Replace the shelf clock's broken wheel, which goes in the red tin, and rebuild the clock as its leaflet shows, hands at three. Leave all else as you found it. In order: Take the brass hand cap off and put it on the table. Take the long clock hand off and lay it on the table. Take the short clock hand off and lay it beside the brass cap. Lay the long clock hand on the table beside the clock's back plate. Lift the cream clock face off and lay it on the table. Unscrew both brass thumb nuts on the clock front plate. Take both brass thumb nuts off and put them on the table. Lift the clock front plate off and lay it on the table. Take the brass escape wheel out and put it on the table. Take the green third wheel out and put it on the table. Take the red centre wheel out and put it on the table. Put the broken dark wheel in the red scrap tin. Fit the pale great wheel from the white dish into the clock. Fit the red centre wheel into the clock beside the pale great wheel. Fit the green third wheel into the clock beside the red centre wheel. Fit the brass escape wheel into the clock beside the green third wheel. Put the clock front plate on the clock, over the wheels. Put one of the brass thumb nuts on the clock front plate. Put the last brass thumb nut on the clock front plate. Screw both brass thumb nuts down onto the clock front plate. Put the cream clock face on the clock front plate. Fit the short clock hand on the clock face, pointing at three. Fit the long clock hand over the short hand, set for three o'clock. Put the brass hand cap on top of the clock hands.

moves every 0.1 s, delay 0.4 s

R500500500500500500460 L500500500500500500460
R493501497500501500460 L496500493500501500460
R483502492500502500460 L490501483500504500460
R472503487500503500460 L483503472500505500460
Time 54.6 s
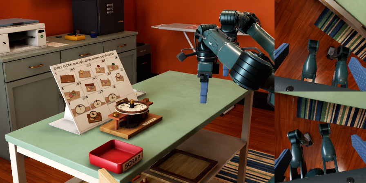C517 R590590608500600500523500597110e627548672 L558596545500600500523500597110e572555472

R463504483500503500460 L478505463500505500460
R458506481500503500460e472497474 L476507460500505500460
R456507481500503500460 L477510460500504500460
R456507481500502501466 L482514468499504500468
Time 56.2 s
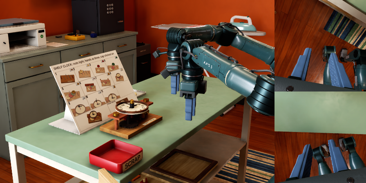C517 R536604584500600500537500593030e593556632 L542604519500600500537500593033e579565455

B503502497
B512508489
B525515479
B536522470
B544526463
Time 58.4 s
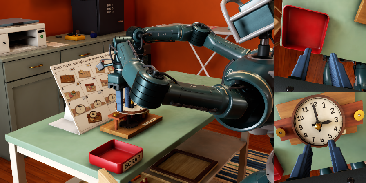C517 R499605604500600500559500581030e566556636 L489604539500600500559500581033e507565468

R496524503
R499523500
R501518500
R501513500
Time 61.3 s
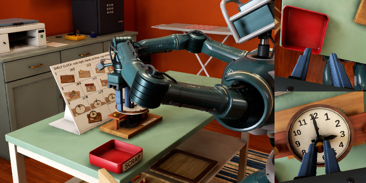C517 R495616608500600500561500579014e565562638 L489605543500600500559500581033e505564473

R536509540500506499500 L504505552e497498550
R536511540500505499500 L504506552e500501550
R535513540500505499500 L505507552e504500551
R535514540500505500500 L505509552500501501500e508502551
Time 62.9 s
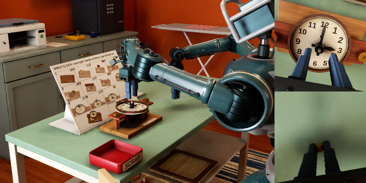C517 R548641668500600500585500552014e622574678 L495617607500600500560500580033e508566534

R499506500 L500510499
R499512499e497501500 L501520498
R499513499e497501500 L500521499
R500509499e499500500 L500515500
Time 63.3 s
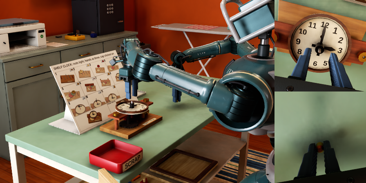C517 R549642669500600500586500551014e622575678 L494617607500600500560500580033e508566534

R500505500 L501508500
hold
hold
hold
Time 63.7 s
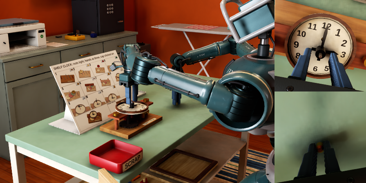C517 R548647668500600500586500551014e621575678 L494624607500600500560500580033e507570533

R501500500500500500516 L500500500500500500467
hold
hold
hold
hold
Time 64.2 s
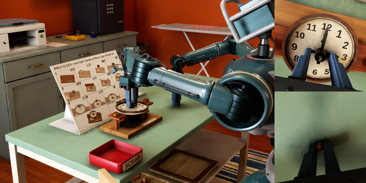C517 R548648668500600500586500551014e621575678 L495625607500600500560500580031e506570533

hold
hold
hold
R499493500 L500493500
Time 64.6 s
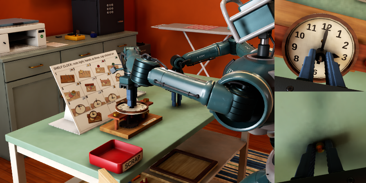C517 R548648668500600500586500551030e621575678 L495625607500600500560500580018e506570533

R499482500 L500482500
R499475499500504500503 L497475496
R497474496500509500500 L492475487
R490474490500514500500 L485483475
R484475482500517499500 L478495464e489495466
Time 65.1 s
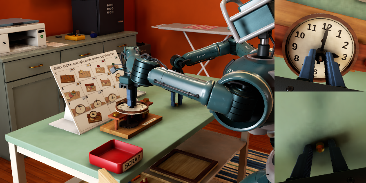C517 R548644668500600500586500551030e621574678 L495621607500600500560500580018e507569533

R478477475500517499500 L474504458e488499461
R473478470500517500500 L474509456e489503460
R470481466500516500500 L474513456
R469483465500515500500e464483484 L474515457
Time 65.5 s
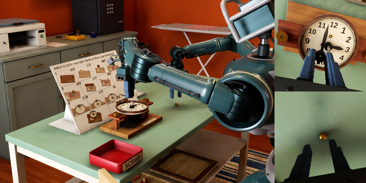C517 R544632664500600500594500534033e618570676 L488614596500600500560500580018e504565523

R468484465500515500500 L475517458
R468486464500514500500 L476518459
R468488463500514500500 L476521459
R467489463500514501500 L476524460e500511471
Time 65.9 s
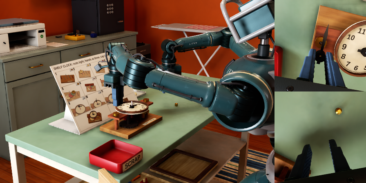C517 R533624651500600500599500513033e603563671 L478618580500600500560500580018e500568506

R467490463500514501500 L479527464e501511475
R467492463500514500500 L481530469e501513480
R467493463500515500500 L486530477e500514487
R468495464500516501500 L492526486e500510493
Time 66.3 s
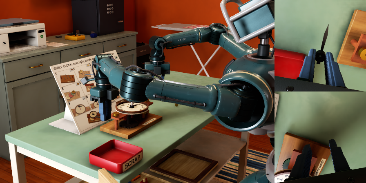C517 R517618633500600500599500488033e586559660 L466629559500600500560500580018e499573491

R471498468500517501500 L497517494e500506497
R476502474500517501500
R482505481500517501500 L500501500
R489508488500515500500
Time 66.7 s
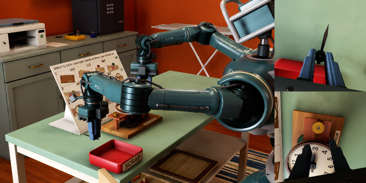C517 R503614617501600500594500465033e571557645 L460641549500600500560500580018e499579485

R495508494500511500500
R498505498
hold
hold
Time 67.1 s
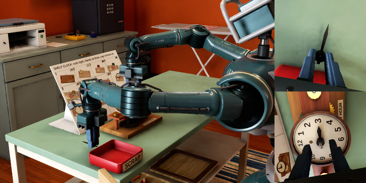C517 R495616608500600500583500445033e564559635 L460643548500600500560500580018e499579485

hold
R501511500500499500500 L500506500
R502521500500498500500 L501513500
R501522501500498500500 L501514500
R500517501 L500510500
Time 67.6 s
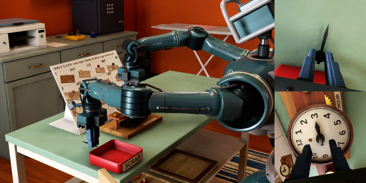C517 R494618607500600500579500439033e563560635 L460643548500600500560500580018e499579485

R500509500
R500503499
hold
hold
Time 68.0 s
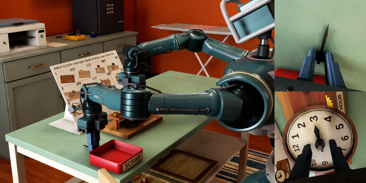C517 R494626608500600500581500441033e563564636 L460648548500600500560500580018e499582485

R500500500500500500467 L500502500500500500515
hold
hold
hold
hold
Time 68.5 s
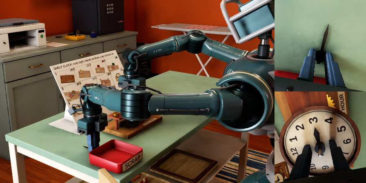C517 R494627607500600500581500441033e563564636 L460648548500600500560500580018e499582485

hold
R500498500e501496499 L500498500500500500484
R500488500e502491498 L500488500
R500478500 L501476501
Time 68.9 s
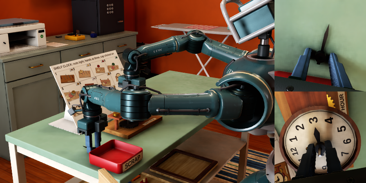C517 R494627607500600500581500441017e563564636 L460648548500600500560500580033e499582485

R501471502 L505467508
R504471506 L509463517
R512480521 L515464528
R520492534 L519469536
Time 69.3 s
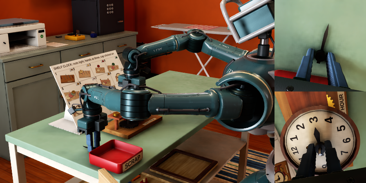C517 R494622607500600500581500441017e563561636 L460643549500600500560500580019e499579485

R525501542 L521475540e500485530
R526507543 L522478541e501485533
R526510542500501499500 L523481542e502488536
R525511541 L524485544e504491536
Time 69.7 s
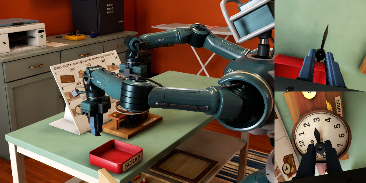C517 R499613616500600500581500441017e569556642 L466628560499600500560500580018e499573492

R525513541 L524490543e506493536
R525515541500500500500 L522493540
R525517540e529507522 L517501532
R524519539e527508519 L512508521
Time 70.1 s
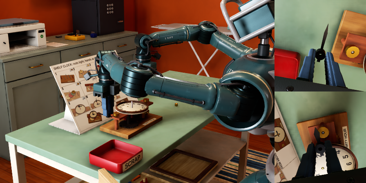C517 R511617634500600500580500440017e582557656 L476620578500600500560500580018e500568507

R523521538e525511517 L505507510
R522525536e524513515
R520527532
R517529527500501500500
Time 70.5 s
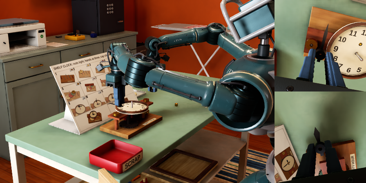C517 R522624652500600500580500440017e595561666 L484619592500600500560500580018e502567520

R511527517 L500500500
R505521509
R501511503
hold
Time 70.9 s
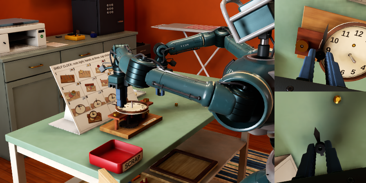C517 R530636667500600500580500440017e604567672 L485620593500600500560500580018e502568520

hold
R500506499 L501509499
R500512499 L501518499
R500513499 L500519500
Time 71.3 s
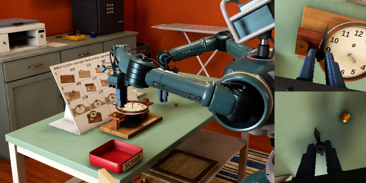C517 R532642669500600500580500439017e604570673 L485620593500600500560500580018e502568520

R500510500 L500513500
R500506500 L500511500
hold
hold
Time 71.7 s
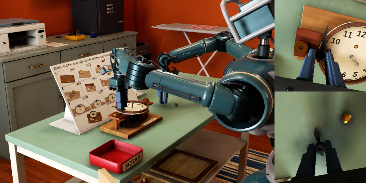C517 R532645669500600500580500439017e604571673 L485625593500600500560500580019e502570520

hold
R500500500500500500515 L500503500500500500491
L500503500500500500491
L500503500500500499491
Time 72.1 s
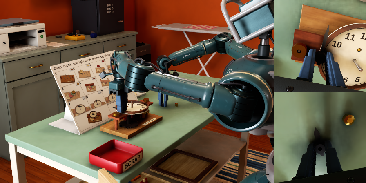C517 R532648669500600500580500439017e603572673 L485627593500600500560500580019e502571520

hold
R499498500 L500501500
R499491501 L500491500
R499483501 L500480500
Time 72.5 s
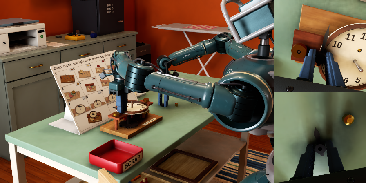C517 R532647669500600500580500439031e603572673 L485627593500600500560500580018e501572520

R500479500 L500470500
R501481499 L503469501e505482502
R500489500 L517475505
L533485508
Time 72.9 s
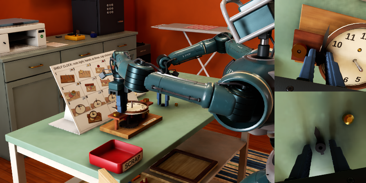C517 R531644669500600500580500439032e604571673 L485623593500600500560500580018e502570520

R500500500 L543496511
L547504511
L548510511
L547514511e505499513
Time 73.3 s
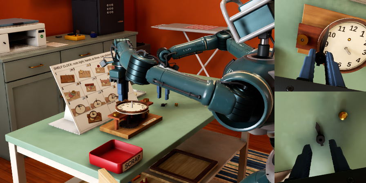C517 R532638669500600500580500439032e605569673 L492612595500600500560500580018e504564521

L546517512e506500516
L545519511e506503518
L543524510e506506519
L540528509
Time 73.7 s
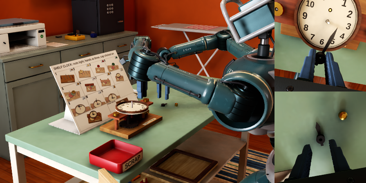C517 R532638669500600500580500439032e605569673 L513616600500600500560500580017e506563525

L533533508
L526536506
L515532503
L505526501
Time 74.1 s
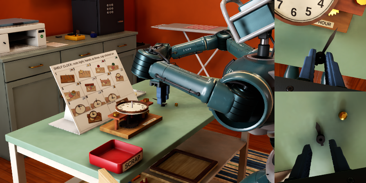C517 R532638669500600500580500439032e605568673 L530625604500600500560500580017e508565534

L501514500
L500504500
L500500500
hold
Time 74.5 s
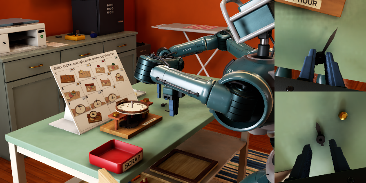C517 R532638669500600500580500439032e605568673 L539639606500600500560500580017e509572539

L499499500500501500500
L496492497500505500500
L493485492500510500500
R500500500 L485485484500514500500e492489480
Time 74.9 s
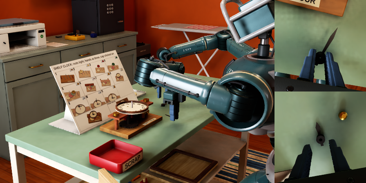C517 R532638669500600500580500439032e605569673 L539642606500600500560500580017e509573539

L477488475500517500500
L470491469500517500500
L466495465499516500500
L465498464499515500500
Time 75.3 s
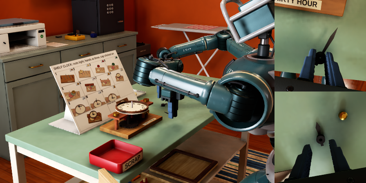C517 R532638669500600500580500439032e605569673 L534636601500600500572500569017e507570534

L466501464500515500500
L466504463500515500500e493504457
L467507464499515500500e496504461
L471510469499516500500e498506468
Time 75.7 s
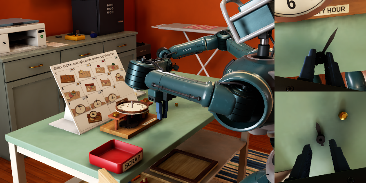C517 R532638669500600500580500439032e605569673 L521634588500600500586500552017e501570516

L477513475499517500500
L486516485500514501500
L493517493500510501500
L498511498
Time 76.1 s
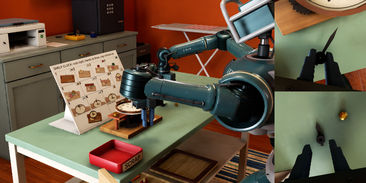C517 R532638669500600500580500439032e605569673 L507637572501600500595499530017e499573498

L499503500500501500500
hold
hold
hold
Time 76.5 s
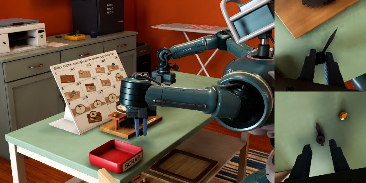C517 R532638669500600500580500439032e605569673 L503643568500600500599500515017e498576494

hold
L501500500
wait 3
L500506501
L499512501
L499513500
L500510500
